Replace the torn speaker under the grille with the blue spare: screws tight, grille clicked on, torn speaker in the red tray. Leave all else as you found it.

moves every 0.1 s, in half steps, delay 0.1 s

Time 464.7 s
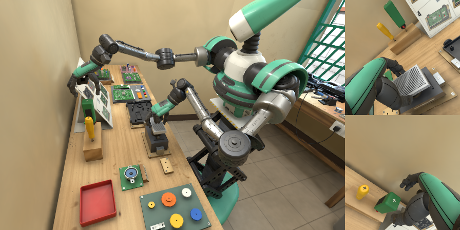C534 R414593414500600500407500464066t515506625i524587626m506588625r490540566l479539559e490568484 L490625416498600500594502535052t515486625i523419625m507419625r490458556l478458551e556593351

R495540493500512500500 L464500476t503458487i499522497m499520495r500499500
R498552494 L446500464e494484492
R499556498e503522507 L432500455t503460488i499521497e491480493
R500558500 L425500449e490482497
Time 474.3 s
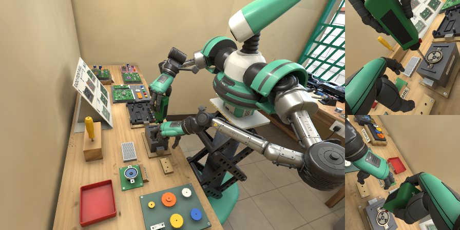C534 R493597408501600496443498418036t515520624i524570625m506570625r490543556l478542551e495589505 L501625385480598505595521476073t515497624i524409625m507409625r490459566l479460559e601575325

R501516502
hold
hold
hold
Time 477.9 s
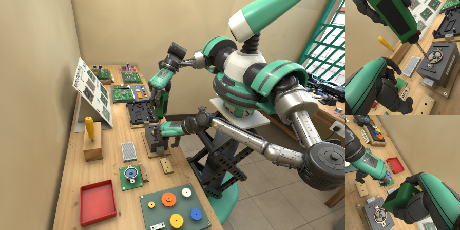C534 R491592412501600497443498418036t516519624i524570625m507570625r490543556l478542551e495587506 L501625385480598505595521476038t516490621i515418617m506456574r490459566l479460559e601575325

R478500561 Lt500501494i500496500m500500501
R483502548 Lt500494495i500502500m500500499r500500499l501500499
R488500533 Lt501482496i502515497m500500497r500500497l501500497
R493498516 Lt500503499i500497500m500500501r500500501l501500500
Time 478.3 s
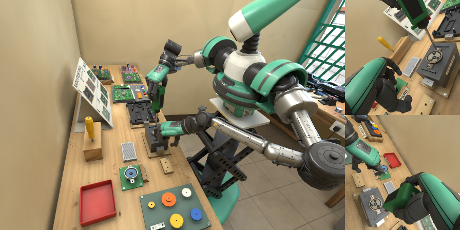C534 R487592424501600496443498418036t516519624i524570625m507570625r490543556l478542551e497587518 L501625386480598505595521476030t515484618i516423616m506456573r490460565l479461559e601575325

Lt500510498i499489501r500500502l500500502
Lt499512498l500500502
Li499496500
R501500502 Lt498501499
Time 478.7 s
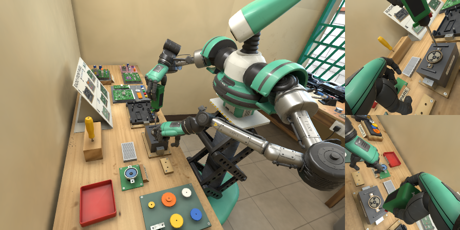C534 R486593425501600497443498418036t516519624i524570625m507570625r490543556l478542551e498587520 L501625385480598505595521476039t515490616i515416616m506456574r490460566l479461560e601575325

R501508502 Lt500501500
R498514501
R498516501
R498514501
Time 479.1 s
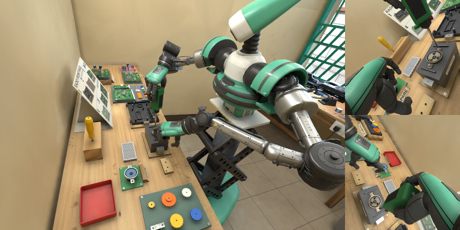C534 R486595425501600497443498418036t516519624i524570625m507570625r490543556l478542551e498588521 L501625385480598505595521476040t515491616i515416616m506456574r490460566l479461560e601575325

R500510500
R501510502
R503512501
R502516499
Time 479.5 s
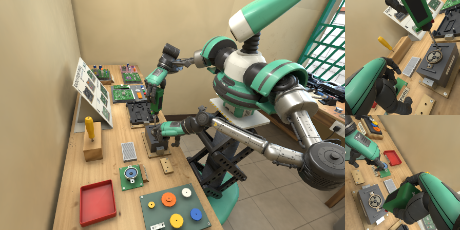C534 R486597425501600496443497418036t516519624i524570625m507570625r490543556l478542551e499589522 L501625385480598505595521476040t515491616i515416616m506456574r490460566l479461560e601575325

R500516500
hold
hold
hold
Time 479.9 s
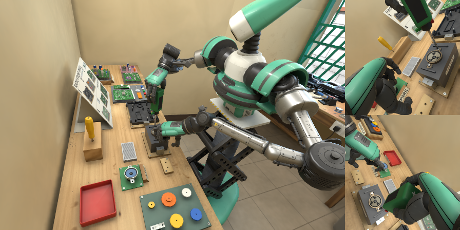C534 R486597425500600496443497418036t516519624i524570625m507570624r490543556l478542551e500589522 L501625386480598505595521476040t515491616i515416616m506456574r490460566l479461560e601575325

hold
hold
hold
hold
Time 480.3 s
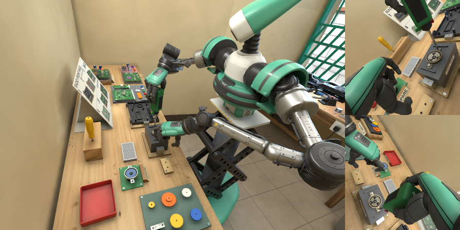C534 R486597425500600496443497418036t516519624i524570625m507570624r490543556l478542551e499589522 L501625386480598505595521476040t515491616i515416616m506456574r490460566l479461560e601575325

hold
Rt505537488i497482495
hold
hold
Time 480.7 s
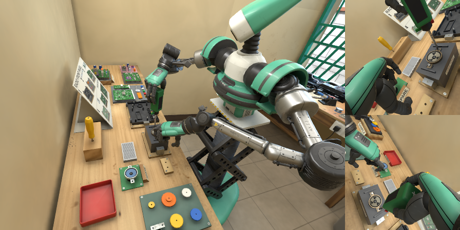C534 R486597425500600496443497418036t516519624i524570625m507570624r490543556l478542551e499589522 L501625386480598505595521476040t515491616i515416616m506456574r490460566l479461560e601575325

hold
hold
R500504500
R500490500
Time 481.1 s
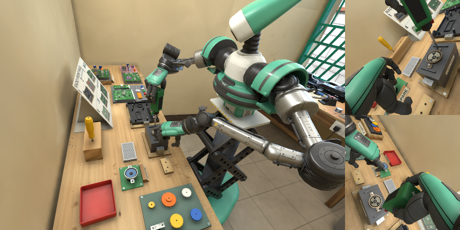C534 R486597425501600496443497418036t518519624i523570625m507569624r490543556l478542551e499589522 L501625386480598505595521476040t515491616i515416616m506456574r490460566l479461560e601575325

R498482501t502537487
R500474500
R503480501
hold
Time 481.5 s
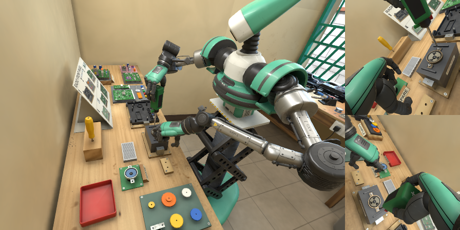C534 R486594425501600497443498418036t517519624i523570625m507570624r490543556l478542551e498588521 L501625385480598505595521476040t515491616i515416616m506456574r490460566l479461560e601575325

hold
hold
R500508500t501537488
R502516499
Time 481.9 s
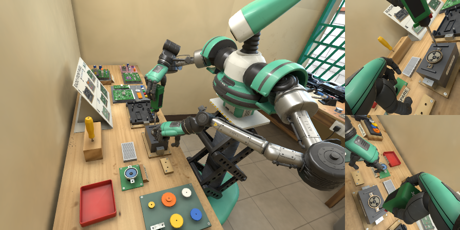C534 R486593425501600497443498418036t517519624i523570625m507570624r490543556l478542551e498587521 L501625385480598505595521476040t515491616i515416616m506456574r490460566l479461560e601575325

R502518499
R502514499
R500514500
R500518500
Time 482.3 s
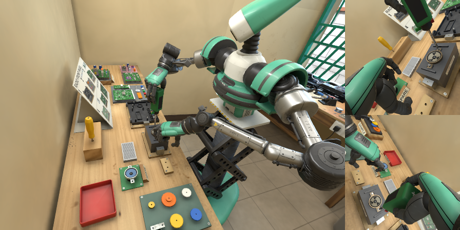C534 R486597425501600496443497418036t516519624i523570625m507570625r490543556l478542551e499589522 L501625386480598505595521476040t515491616i515416616m506456574r490460566l479461560e601575325

R500520500
hold
hold
hold
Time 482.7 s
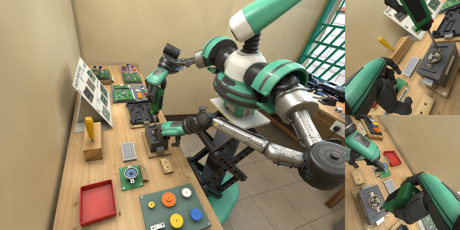C534 R486597425500600496443497418036t516519624i523570625m507570624r490543556l478542551e499589522 L502625386480598505595521476040t515491616i515416616m506456574r490460566l479461560e601575325

hold
hold
hold
hold
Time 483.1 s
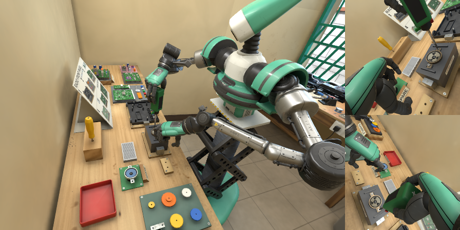C534 R486597425500600496443497418036t516519624i523570625m507570624r490543556l478542551e499589522 L502625386480598505595521476040t515491616i515416616m506456574r490460566l479461560e601575325

hold
hold
hold
hold
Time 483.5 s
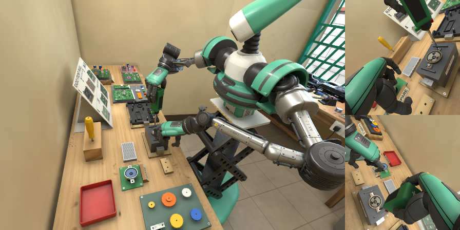C534 R486596425500600496443497418036t516519624i523570625m507570624r490543556l478542551e499589522 L502625386480598505595521476040t515491616i515416616m506456574r490460566l479461560e601575325

hold
hold
R501518502
hold
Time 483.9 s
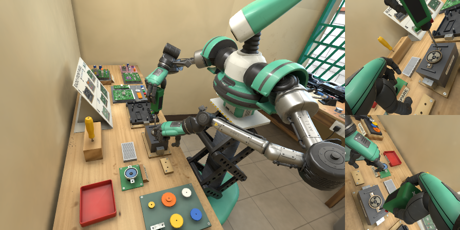C534 R486597425500600496443497418036t516519624i523570625m507570624r490543556l478542551e499589522 L501625386480598505595521476040t515491616i515416616m506456574r490460566l479461560e601575325

R498518501
hold
hold
R500516500
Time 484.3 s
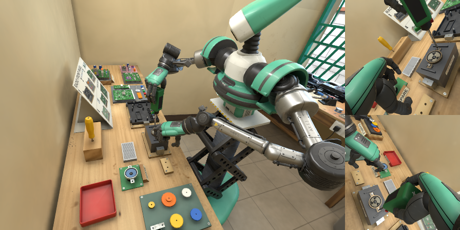C534 R486596425500600496443497418036t516519624i523570625m507570624r490543556l478542551e499589522 L501625386480598505595521476040t515491616i515416616m506456574r490460566l479461560e601575325

hold
R498514501
R498506501
R501496502
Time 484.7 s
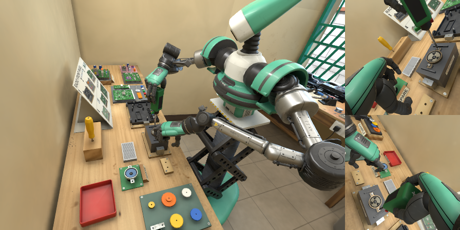C534 R486596425501600496443497418036t516519624i523570625m507570624r490543556l478542551e499589522 L501625386480598505595521476040t515491616i515416616m506456574r490460566l479461560e601575325

R500484500
R497472503
R489466520
R477466538 L501500502
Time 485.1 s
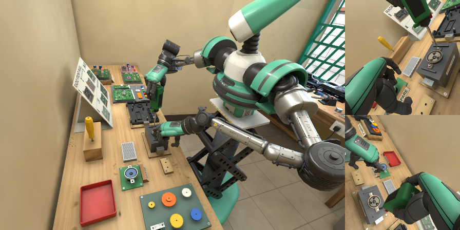C534 R486593426501600497443498418036t516519624i523570625m507570625r490543556l478542551e498588521 L501625385480598505595521476040t515491616i515416616m506456574r490460566l479461560e601575325

R462474559503500501500 L496502517500490496500
R452484572e520476563 L489506531501478491500
R451490574503500501500 L485506538501472491500
R455490568 L486506540498470490500
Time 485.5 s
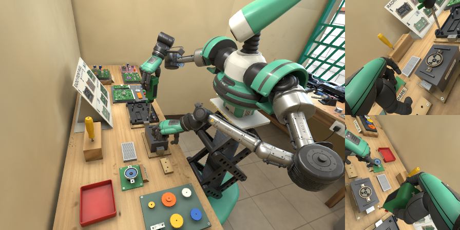C534 R477588439500600498443499418036t516519624i523570625m507570625r490543556l478542551e501583530 L500626390483599504598517486040t515491616i515416616m506456574r490460566l479461560e596579326

R469492550502500499500 L487506542498470490500
R480494530 L487504542500470489500e427534532
R491496515503500501500 L486506540500470489500
L484506539500470489500
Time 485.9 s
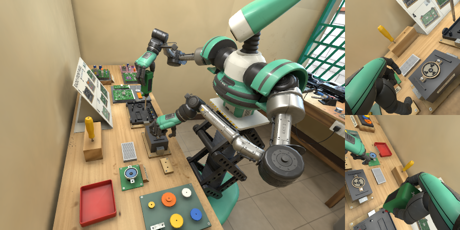C534 R470587449500600499443499418036t515519624i523570625m507570625r490543556l478542551e505581539 L497627399491600501599509509040t515491616i515416616m506456574r490460566l479461560e581587332

L486506540500472489500
L487504542499472492500
L486506545500478494500
L486508545500484494500
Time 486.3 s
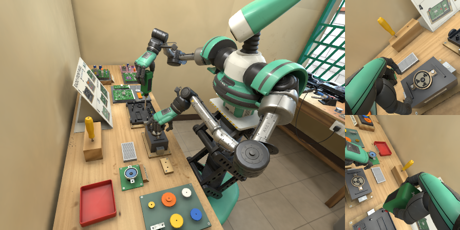C534 R471587449500600500443500418036t515519624i523570625m507570625r490543556l478542551e505580539 L494629408498600500595502530040t515491616i515416616m506456574r490460566l479461560e566594343

L487508536
L490506528
L495502515
L500500504
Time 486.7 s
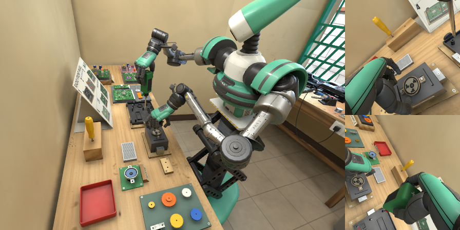C534 R470587449500600500443500418036t515519624i523570625m507570625r490543556l478542551e505580539 L491631415501600500594500535040t515491616i515416616m506456574r490460566l479461560e559597352

hold
hold
L500516500
L498530501e506504498
L498532501
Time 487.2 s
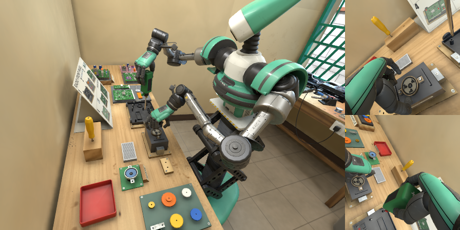C534 R471587449500600500443500418036t515519624i523570625m507570625r490543556l478542551e505580539 L491633415500600500594500535040t515491616i515416616m506456574r490460566l479461560e559597352

L500526500
L501520502
L500514500
Rt504537487 L502508499
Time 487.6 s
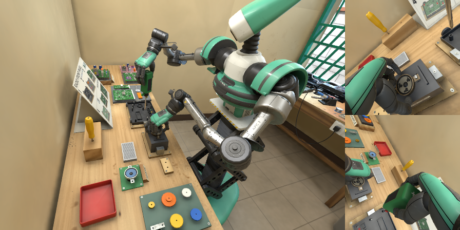C534 R471587449500600500443500418036t515519624i523570625m507570625r490543556l478542551e505580539 L491639415500600500594500535040t515491616i515416616m506456574r490460566l479461560e560599352

L502502499
hold
hold
L500504500t500495493i501505493
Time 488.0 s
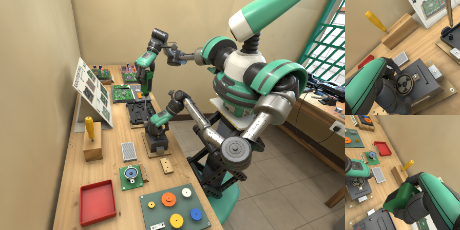C534 R471587449500600500443500418036t516519624i523570625m507570625r490543556l478542551e505580539 L491639415500600500594500535040t515491616i515416616m506456574r490460566l479461560e560599352

L500506500
L500506500t501495493i501504493
L502504499t501496496i501504497
L503504501t501495498i500505499
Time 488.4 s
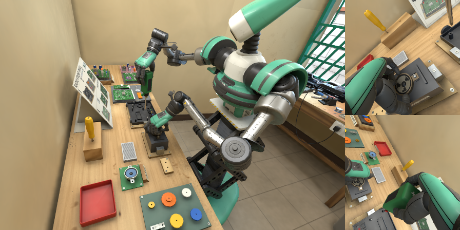C534 R470587449500600500443500418036t516519624i523570625m507570625r490543556l478542551e505580539 L491640415500600500594500535031t516485608i516421608m506456574r490460566l479461560e560599352

L501504502t500498500i500502500r500500499
Lt500494500i501507499m500500497r500500497l500500498
Lt501490499i502511497l501500497
L500500500t501489498i502512497m500500497r500500497
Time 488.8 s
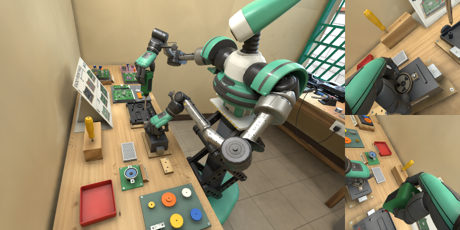C534 R471587449500600500443500418036t516519624i523570625m507570625r490543556l478542551e505580539 L491641415500600500594500535029t515484607i516422608m506456573r490460564l479461558e560599352

Lt502488497i502511496m500500497r500500497l501499497
L501498502t501488497m500500497r500500497
L501496502m500500497r500500497l500500498
L500494500m500500497r500500497l500500498
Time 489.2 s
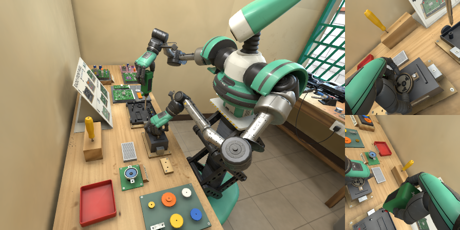C534 R471587449500600500443500418036t516519624i523570625m507570625r490543556l478542551e505580539 L491640415500600500594500535028t516483607i516423607m506456569r490460561l479460555e560599352

L500492500
L501490502m500500497r500499498l500499498
L501490502
L500488500m500500497r500499498l500499498
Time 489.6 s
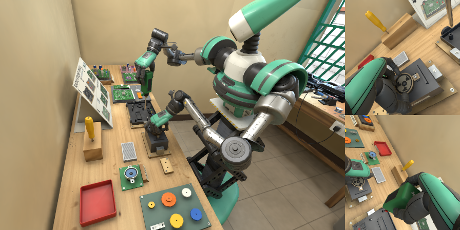C534 R470587449500600500443500418036t516519624i523570625m507570625r490543556l478542551e505580539 L491639415500600500594500535028t515483608i516423607m506456565r490460558l479460553e560599352

L500484500
L502478499
L502472499t501489497m500499499r499498499l500499499
L500466500
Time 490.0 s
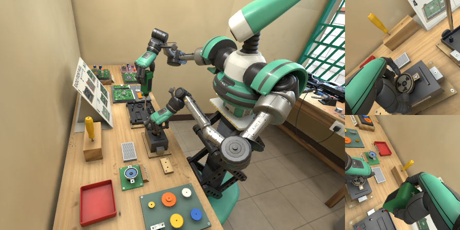C534 R470587449500600500443500418036t516519624i523570625m507570625r490543556l478542551e505580539 L491635415500600500594500535028t516483608i516423607m506456563r490459557l478459551e559598352

L501466502e488486498
L502478499e492488497
L500492500
hold
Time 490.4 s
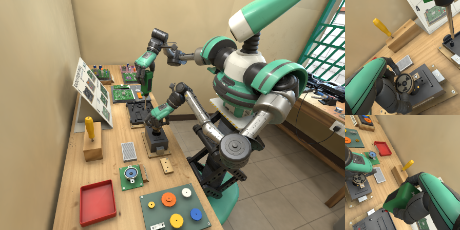C534 R470587449500600500443500418036t516519624i523570625m507570625r490543556l478542551e505580539 L491630415500600500594500535029t516483608i516423607m506455562r490457556l478458550e558596352

hold
L492498480
L480498456501498502500
L468500433
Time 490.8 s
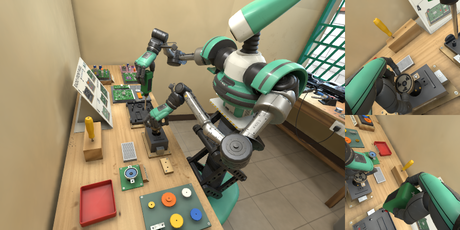C534 R471587449500600500443500418036t516519624i523570625m507570625r490543556l478542551e505580539 L489630412500600500594500535029t516483608i516423607m506455562r490457556l478458550e558596351

L460500419503500501500
L455498412
L454500409502498499500e522476469
L456500408e517476473
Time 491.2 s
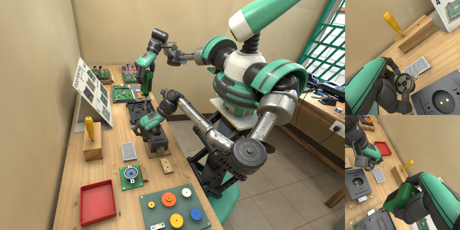C534 R471587449500600500443500418036t516519624i523570625m507570625r490543556l478542551e505580539 L480630395500600501594500535029t516483608i516423607m506455562r490457556l478458550e564593344

L456498408501498502500e517480478
R500498500 L456498410e512484482
L455496411501498502500e505484487
L455500411503498501500
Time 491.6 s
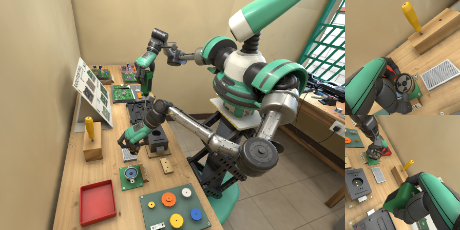C534 R470587449500600500443500418036t516519624i523570625m507570625r490543556l478542551e505580540 L470630374500600502593500537029t516483608i516423607m506455562r490457556l478458550e567588339

L454498409
L456498410
L455500412501500502500
L456512414503498501500
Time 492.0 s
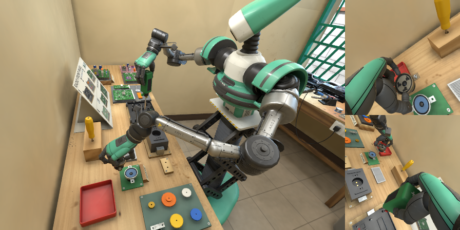C534 R470587449500600500443500418036t516519624i523570625m507570625r490543556l478542551e505580539 L460630354500600503593499537029t516483608i516423607m506455562r490457556l478458550e566585338

L458524418
L466540432
L474550448499500503500
L483546468
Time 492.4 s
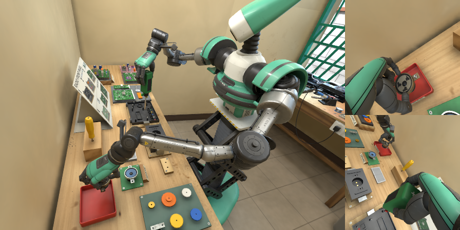C534 R470587449500600500443500418036t516519624i523570625m507570625r490543556l478542551e505580539 L452637337500600505592499538029t516483608i516423607m506455562r490457556l478458550e560585342

L491534484
L498518494
hold
hold
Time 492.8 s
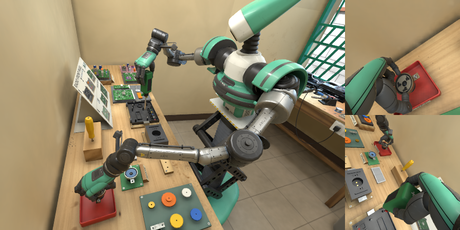C534 R470587449500600500443500418036t516519624i523570625m507570625r490543556l478542551e505580539 L450643333499600504592500538029t516483608i516423607m506455562r490457556l478458550e558586345

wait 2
Rt502537487 L501498502
hold
L501498502
hold
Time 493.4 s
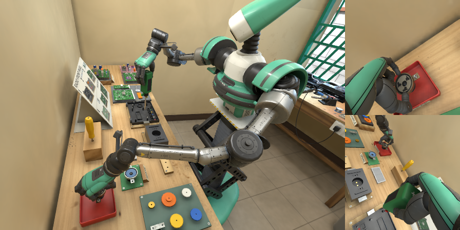C534 R470587449500600500443500418036t515519624i523570625m507570625r490543556l478542551e505580539 L450643334499600504592500538029t516483608i516423607m506455562r490457556l478458550e558586345

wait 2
L501514502
L501530502
L500530500
L502522499
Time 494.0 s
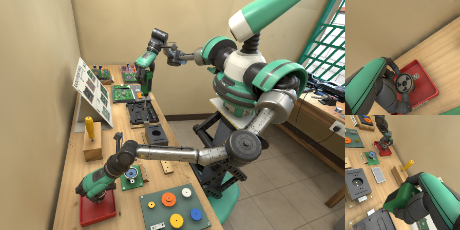C534 R470587449500600500443500418036t515519624i523570625m507570625r490543556l478542551e505580539 L450646334499600504592500538029t516483608i516423607m506455562r490457556l478458550e557588346

L503516501
L500512500e496496502
L500504500
hold
